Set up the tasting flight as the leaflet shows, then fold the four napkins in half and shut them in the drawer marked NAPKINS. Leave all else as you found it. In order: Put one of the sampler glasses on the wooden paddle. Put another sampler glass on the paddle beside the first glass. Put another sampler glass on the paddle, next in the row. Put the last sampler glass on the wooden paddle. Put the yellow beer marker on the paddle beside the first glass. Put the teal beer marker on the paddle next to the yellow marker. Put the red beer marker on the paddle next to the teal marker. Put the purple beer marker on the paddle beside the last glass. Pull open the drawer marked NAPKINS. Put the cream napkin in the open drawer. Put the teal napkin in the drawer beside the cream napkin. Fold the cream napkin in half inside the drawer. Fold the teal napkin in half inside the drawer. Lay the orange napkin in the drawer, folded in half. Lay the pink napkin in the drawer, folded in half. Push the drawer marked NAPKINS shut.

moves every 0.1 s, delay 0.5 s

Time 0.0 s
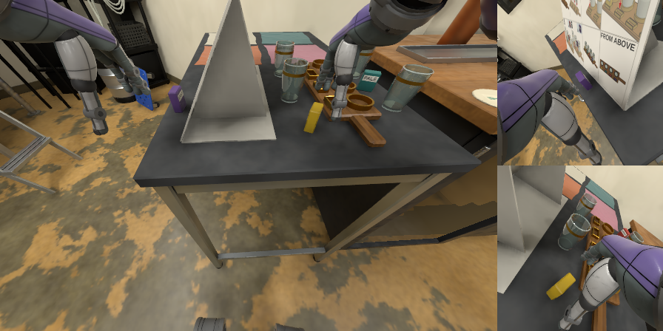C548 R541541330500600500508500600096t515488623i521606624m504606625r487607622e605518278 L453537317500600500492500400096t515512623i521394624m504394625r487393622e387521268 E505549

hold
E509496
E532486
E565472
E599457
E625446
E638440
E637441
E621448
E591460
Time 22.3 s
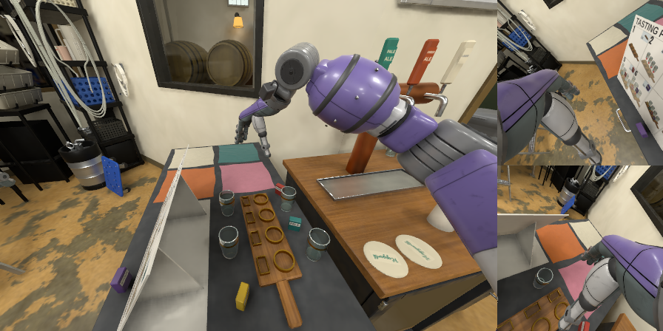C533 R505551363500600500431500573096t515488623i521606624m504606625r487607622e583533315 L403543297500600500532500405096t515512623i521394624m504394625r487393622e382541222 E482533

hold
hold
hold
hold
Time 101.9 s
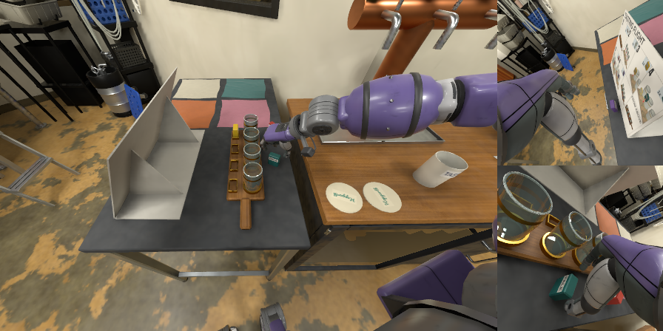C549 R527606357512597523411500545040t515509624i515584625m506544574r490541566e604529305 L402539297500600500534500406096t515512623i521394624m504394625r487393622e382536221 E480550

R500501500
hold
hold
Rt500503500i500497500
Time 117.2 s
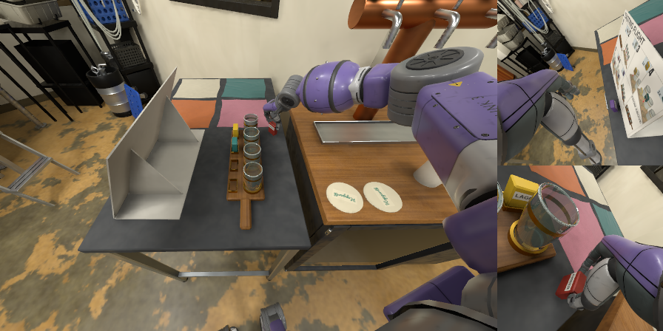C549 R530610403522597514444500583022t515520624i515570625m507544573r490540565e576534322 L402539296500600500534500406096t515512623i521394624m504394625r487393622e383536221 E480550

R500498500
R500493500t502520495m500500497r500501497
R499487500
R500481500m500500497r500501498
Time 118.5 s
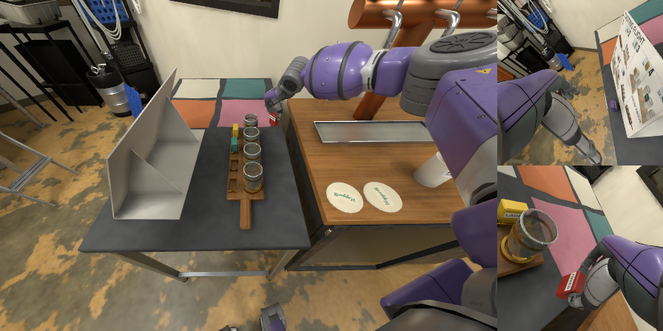C549 R530595403522597514444500583021t515521624i516570625m507544563r490542556e579526320 L402539297500600500534500406096t515512623i521394624m504394625r487393622e382536221 E480550

R476495471500509500500
R474500467500510500500
R473500466500511500500
R474500466499511500500
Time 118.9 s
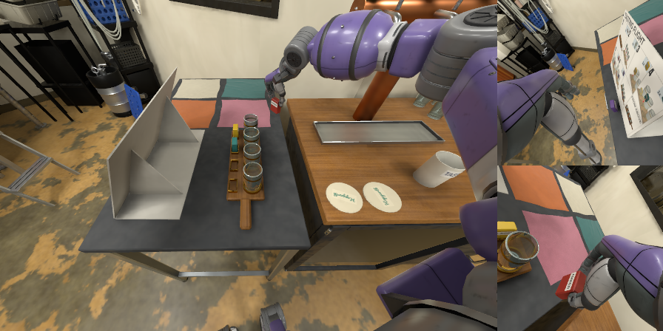C549 R529580401522597514446500584022t515521624i516570625m507545563r490542556e580520319 L402539297500600500534500406096t515512623i521394624m504394625r487393622e382537221 E480550

R474500466499511500500e483491505
R474500467499510500500e480490504
R473500466500510500500e477492505
R474501466500511499500e475494505
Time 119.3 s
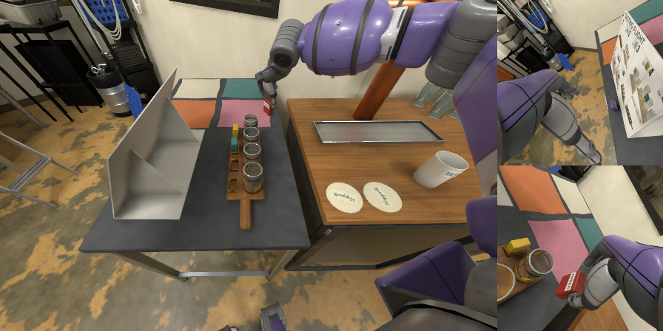C549 R520578391523597512456500590022t515521624i516570625m507545563r490542556e579517319 L402539297500600500534500406096t515512623i521394624m504394625r487393622e382536221 E480550

R474500466499511499500e472495505
R473500466499511500500e470494504
R474500467499510500500e469495503
R475502468500510500500e469498503
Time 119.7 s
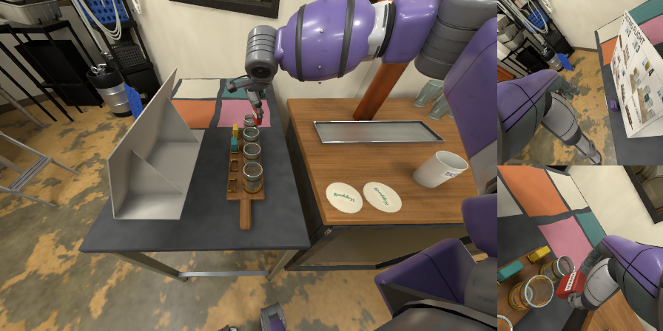C549 R508578374524597507472500596022t515521624i516570625m507545563r490542556e571513321 L402539297500600500534500406096t515512623i521394624m504394625r487393622e382537221 E480550

R479506473500509500500t503520495r500501500e471502503
R485514480500506500500e477505502
R493524490499503500500e486512503
R500529498e493514503
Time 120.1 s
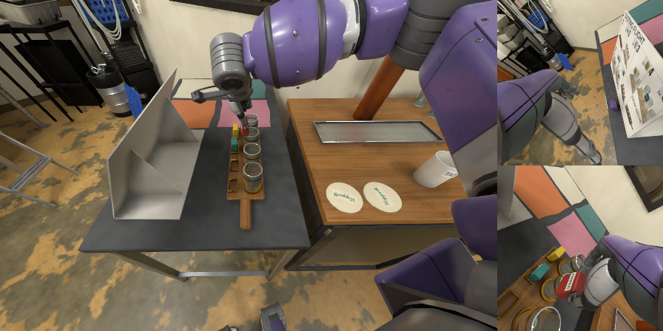C549 R497579360525597503488500599022t515521624i516570625m507545563r490542556e559511322 L402539297500600500534500406096t515512623i521394624m504394625r487393622e382536221 E480550

R502531500
R502528500
R502523500
R501518500
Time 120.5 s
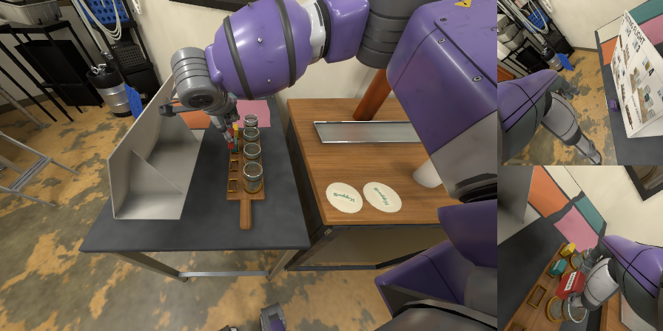C549 R490582350526597501499500600022t516521624i516570625m507545563r490543556e550513324 L402539297500600500534500406096t515512623i521394624m504394625r487393622e383536221 E480550

R501516500
R501514500
R501510500
R501507500
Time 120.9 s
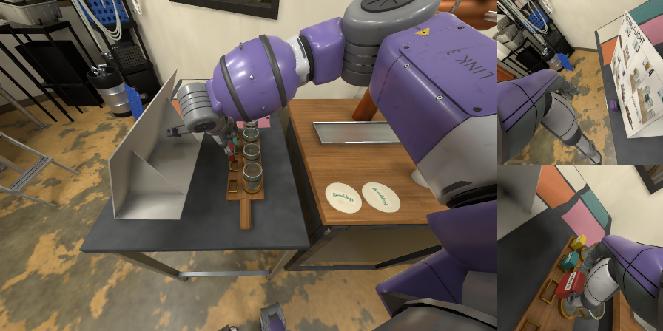C549 R490595350526597500499501600022t516521624i516570625m507545563r490543556e548520325 L402540297500600500534500406096t515512623i521394624m504394625r487393622e382537221 E480550

hold
hold
hold
R500500501500498500500
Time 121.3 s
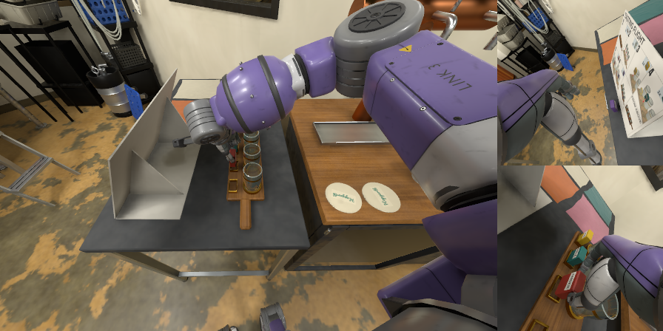C549 R490601350526597500499501600022t516521624i516570625m507545563r490543556e548523325 L402540297500600500534500406096t515512623i521394624m504394625r487393622e382537221 E480550

R501500501500497500500
R501501501
R500502500
R500503500
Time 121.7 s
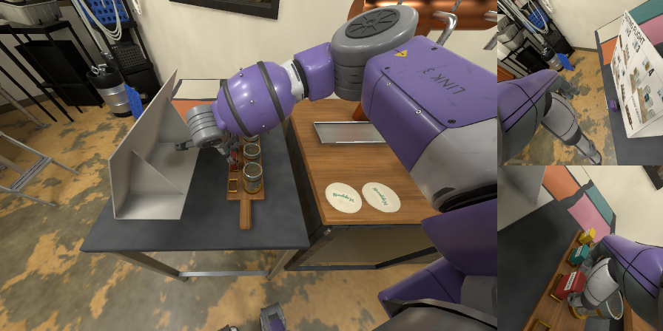C549 R491603350526597500499501600022t516521624i516570625m507545563r490543556e548524325 L402540297500600500534500406096t515512623i521394624m504394625r487393622e382537221 E480550

R500504500
R500505500
R500505500
R500504500e496498500
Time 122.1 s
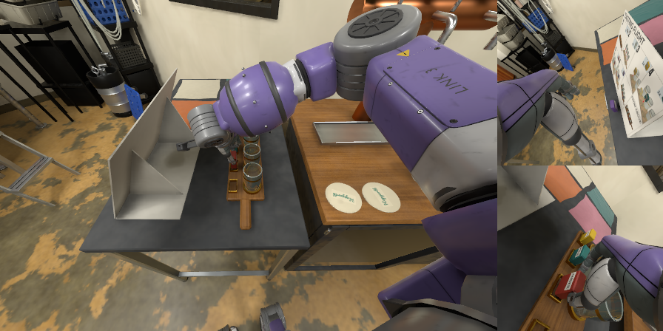C549 R491603350526597500496501600022t516521624i516570625m507545563r490543556e548524325 L402540297500600500534500406096t515512623i521394624m504394625r487393622e382537221 E480550

R500504500e497498500
R500504500e499503501
R500504500e500504501
hold
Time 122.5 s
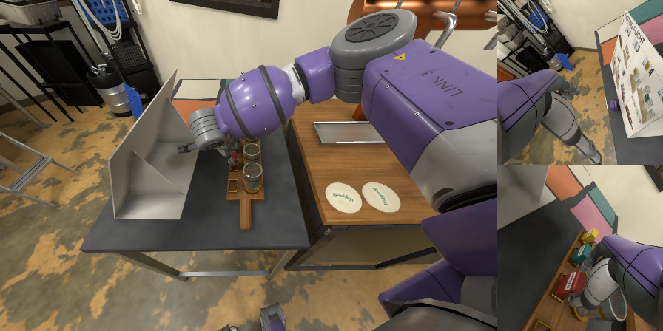C549 R491605350526597500496501600022t516521624i516570625m507545563r490543556e548525326 L402540297500600500534500406096t515512623i521394624m504394625r487393622e382537221 E480550

hold
hold
Rt501515497i501484496
R500500500t500505499i500495499
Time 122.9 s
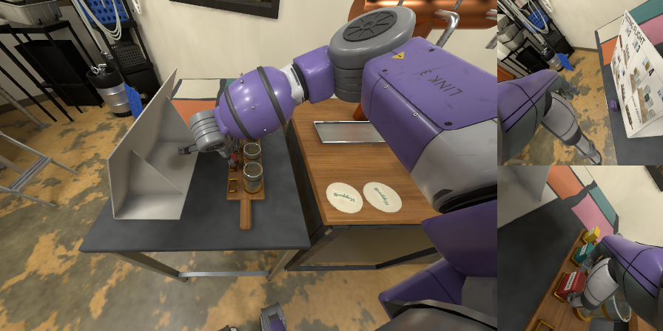C549 R491606350525597500496500600021t516521624i516570625m507545563r490543556e548524325 L402539296500600500534500406096t515512623i521394624m504394625r487393622e383536221 E480550

Rt500499500i500501500
Rt500499500i501501500
Rt500498500i501502500
Rt500498500i500502500
Rt500495500i500506500m500500502r500499501
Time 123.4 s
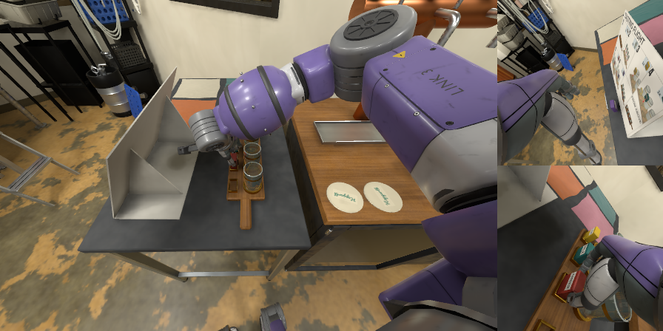C549 R491605350525597500496500600022t516521624i515571625m507545563r490543556e548524325 L402538296500600500534500406096t515512623i521394624m504394625r487393622e383536221 E480550

Rt500491500i500510500m500499506r500499505
Rt500493500i500509500m500498507r500497507
Ri499505500m500499507r500498507
Rt499499500m500500506r500499505
Rr500500503
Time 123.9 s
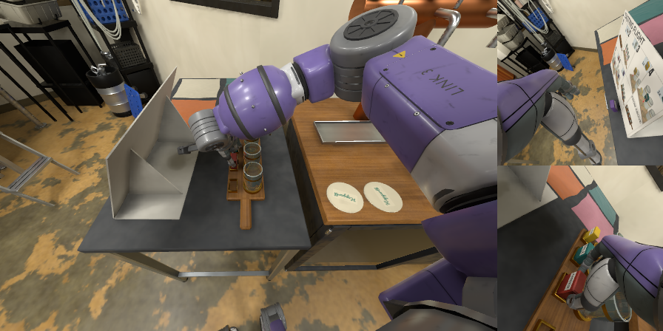C549 R491605350526597500496501600026t516518624i516574625m507545563r490543556e548524325 L402538296500600500534500406096t515512623i521394624m504394625r487393622e383536221 E480550

hold
Rr500500501 Li499500500m500507500r500502500
Li497500500m500533494r500520501
Li495500500m501556473r501552487
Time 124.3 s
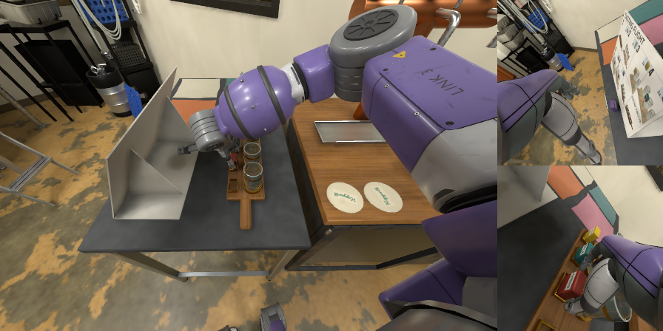C549 R491605350526597500496501600038t516511624i515583626m507543571r490540563e548524325 L402538296500600500534500406096t515512623i521394624m504394625r487393622e383536221 E480550

Li495500500m502551457r502563457
Lm502529460r502543447
Lr502515460
Lm500503491r501502486
Lm500500495r500500495
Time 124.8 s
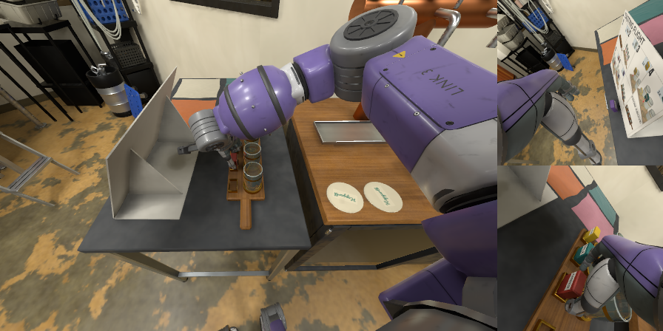C549 R491605350526597500496501600038t515510624i515583626m507544574r490540566e548524325 L402538296500600500534500406092t515512623i519394624m504415623r488406623e383536221 E480550

hold
Lr500499497
Lm500500499
hold
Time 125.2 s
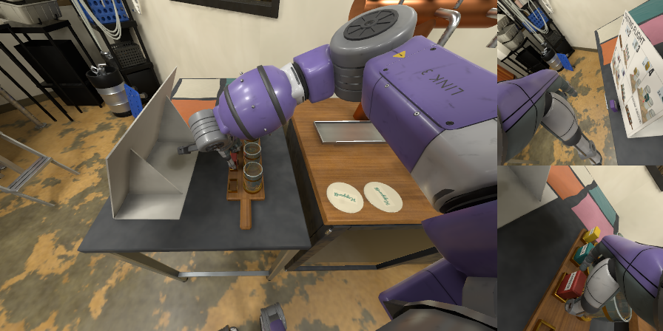C549 R491605350526597500496501600038t515510624i515583626m507544574r490540566e548524325 L402538296500600500534500406071t515512623i515395624m506457579r490460570e383536221 E480550

hold
hold
hold
hold
L500501501i500502501
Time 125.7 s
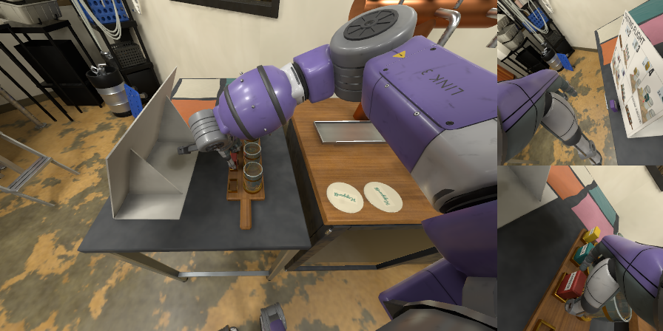C549 R491605350526597500496501600038t515510624i515583626m507544574r490540566e548524325 L402538296500600500534500406072t515512623i515395624m506456574r490460566e383536221 E480550

R500497500 L499505505500501500500t500494502i500512502
R500493500 L498511509500503500500t500489502i500517502
R500489500 L496519515500505500500t500489501
R500485500 L495524520500506500500t500489500i500509500
R500479500 L495527522500507500500t500491499i500503499
R499474500 L495527523500507500500t500495500i500503500
R498469500e503481497 L494527523501507500500t500492500i500509499m500500499r500500499
R499468500e502480496 L494527522501507500500t500498500i500501500m501500500r499500500
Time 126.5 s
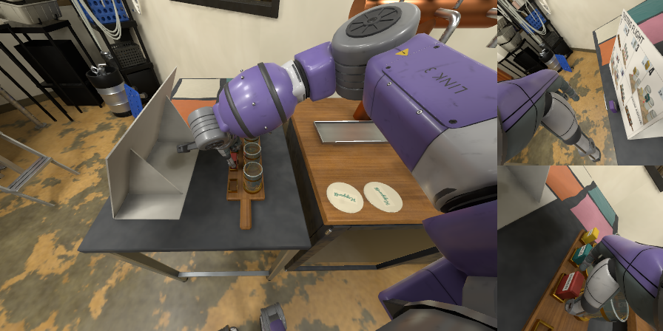C549 R491603350525597500496500600038t515510624i515583626m507544574r490540566e548523325 L401543300500600500530500405054t515503625i515410626m506456574r490460566e383538222 E480550

R505468499500499500500e512481496 L495527522500507500500t500493500i500506500m500500499r500500499
R513471498500498501500e521483496 L495527522500506500500t499500500i500495500m500500501r500500501
R527476496499497503500e537485493 L496529523500506500500t500501500i500497500
R537476495499496504500e550488490 L494525523501507501500t500502500
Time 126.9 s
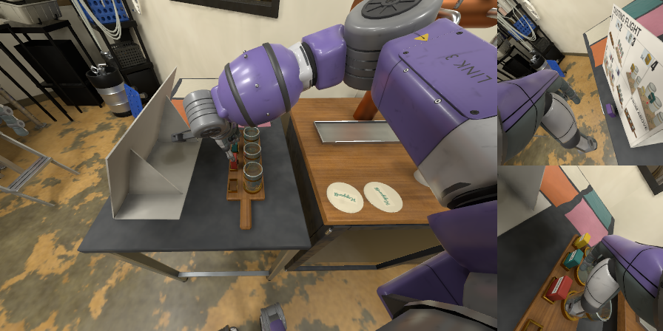C549 R491593350525597501496500600038t515510624i515583626m507544574r490540566e550517324 L399554309500600500520500402042t515494625i515416625m506456574r490460566e384543224 E480550

R542482493499495504500e556496487 L495527522501507500500
R541480494499494504500e557496482 L495525522501507500500
R542482494498494504500e557502478 L496529521500507500500
R541479494499495504500e556504474 L497525520501506501500
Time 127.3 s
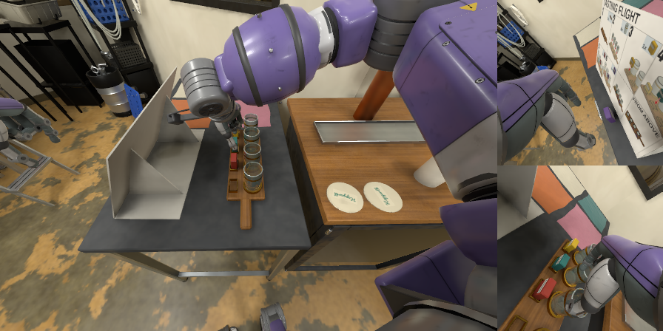C549 R494582349524597501494500600038t515510624i515583626m507544574r490540566e554512323 L397564318500600499512499401038t515490625i515418625m506456574r490460566e385547227 E480550

R543480494499495504500e555507469 L501527517
R543481494499495504500 L504526512500502500500
R543481494499495504500 L507525509500501500500
R542480494499495505500 L509524508
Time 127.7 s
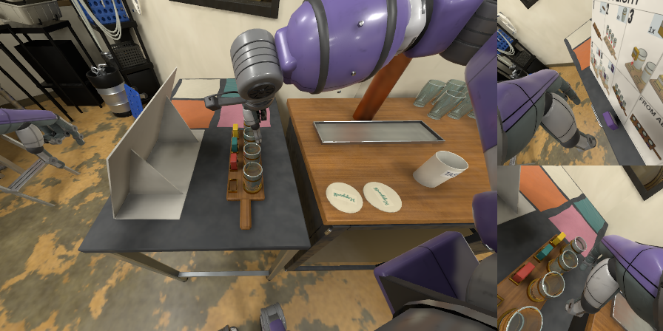C549 R511574347518598502486501599038t515510624i515583626m507544574r490540566e577509318 L394575327501600499502499400040t515491625i515415625m506456575r490460566e387552233 E480550

R541481494498495504500 L509524506
R542480494498494504500 L508524504
R542480494499494504500 L505522502
R540482494499495504500 L503519501
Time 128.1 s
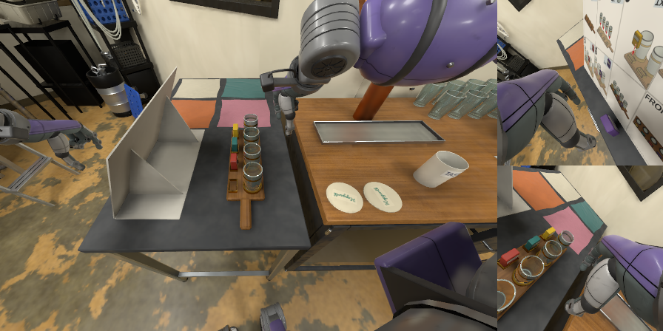C549 R528565344511599502479501598038t515510624i515583626m507544574r490540566e600512305 L395586333500600500496500400040t515491625i515415625m506456575r490460566e390557238 E480550

R534485495499496503500 L502516500
R525489496499497502500 L502512500
R513494499
L500503500
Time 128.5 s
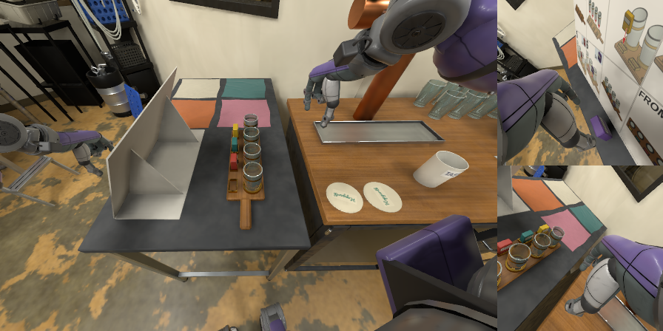C549 R547556341504600501470500595038t515510624i515583626m507544574r490540566e619525285 L399597336500600500496500400040t515491625i515415625m506456575r490460566e392562239 E480550

R500500500500500500500 L499500500
hold
hold
L500502500
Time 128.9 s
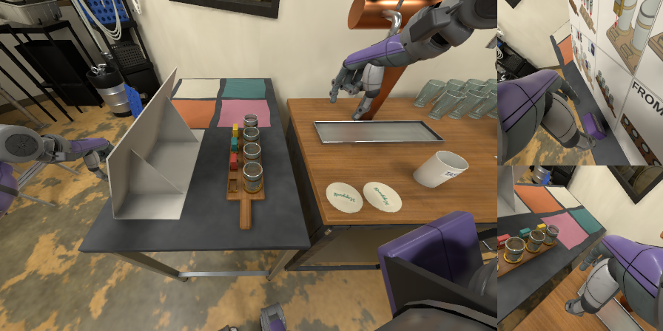C549 R558551340500600500466500594038t515510624i515583626m507544574r490540566e623531277 L399602336500600500496500400040t515491625i515415625m506456575r490460566e393564238 E480550

L500505500
L500509500
L500511500
L500513500
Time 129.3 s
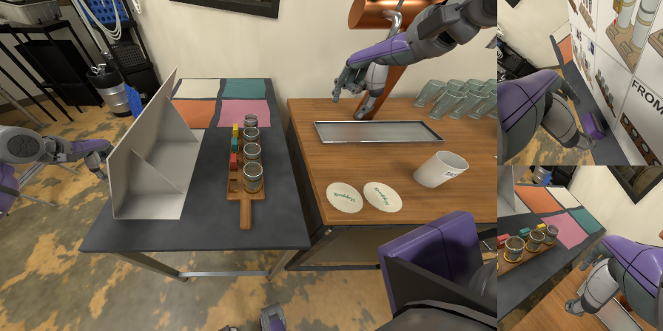C549 R558551340500600500466500594038t515510624i515583626m507544574r490540566e624532276 L399602336500600500497500400040t515491625i515415625m506456575r490460566e393564238 E480550

L500512500
L500510500
L500507500
hold
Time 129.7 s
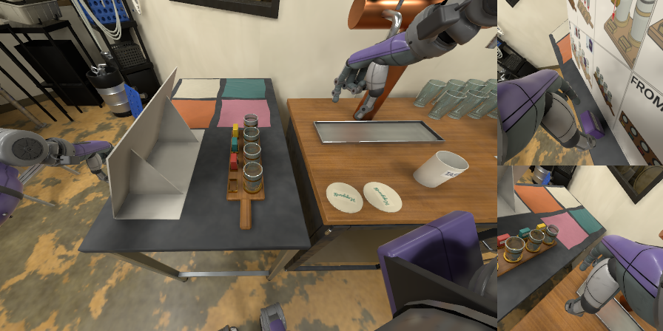C549 R558551340500600500466500594038t515510624i515583626m507544574r490540566e624532276 L399605336500600500497500400040t515491625i515415625m506456575r490460566e394565238 E480550

hold
hold
Lt500495500i500505500
hold
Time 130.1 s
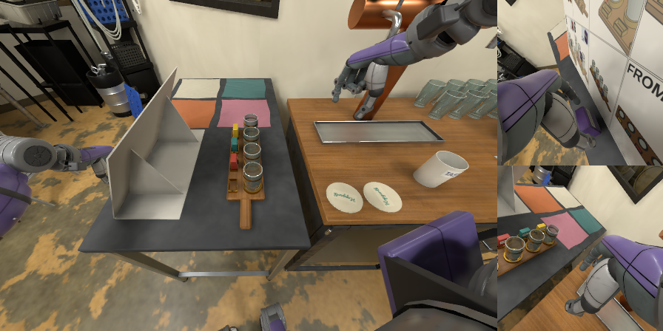C549 R558551340500600500466500594038t515510624i515583626m507544574r490540566e624532276 L399610336500600500496500400040t515491625i515415625m506456575r490460566e394567238 E480550

Li500505500
Lt500497500i500505500
Lt500497500i500505500
Lt500497500i500505500
Lt500496500i500505500
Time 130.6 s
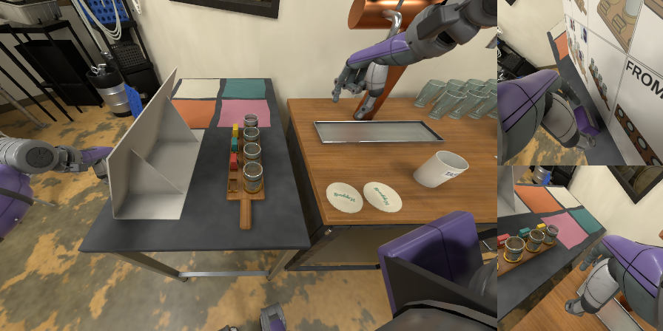C549 R558551340500600500466500594038t515510624i515583626m507544574r490540566e624532276 L399610336500600500497500400035t515488625i515419625m506456575r490460566e394567238 E480550

Lt500496500i500505500
Lt500496500i500505500
Lt500496500i500505500
Lt500499500i499500500
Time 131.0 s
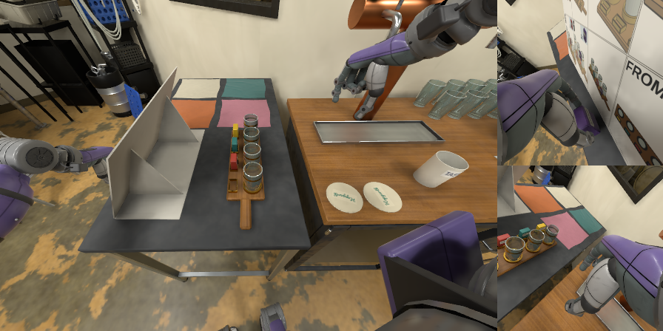C549 R558551340500600500466500594038t515510624i515583626m507544574r490540566e624532276 L399610336500600500497500400029t515485625i515424625m506456575r490460566e394567238 E480550

Lt500493499i500507499m500500499r500500499
Lt501485497i502515496m500500497r500500497
Lt501480495i503521494
Lm500500497r500500497
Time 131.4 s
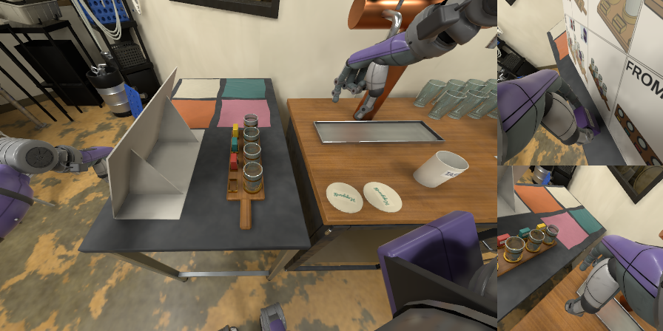C549 R558551340500600500466500594038t515510624i515583626m507544574r490540566e624532276 L399610336500600500497500400023t515481625i515428626m506456575r490460566e394567238 E480550

Lt502479495i503520494m500500497r500500497
Lm500500497
Lm500500497r500500497
hold
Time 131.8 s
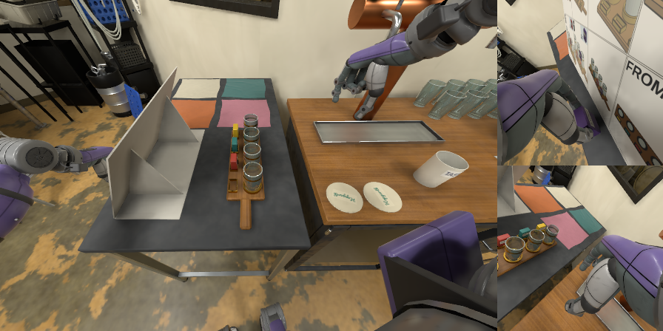C549 R558551340500600500466500594038t515510624i515583626m507544574r490540566e624532276 L399610336500600500497500400021t515479624i515430625m506456572r490460564e394567238 E480550

L500498500m500500497r500499497
L499493500
L499487500m500500497r500499497
L498481500e496490501
L499475501m500499497r500499498e495487502
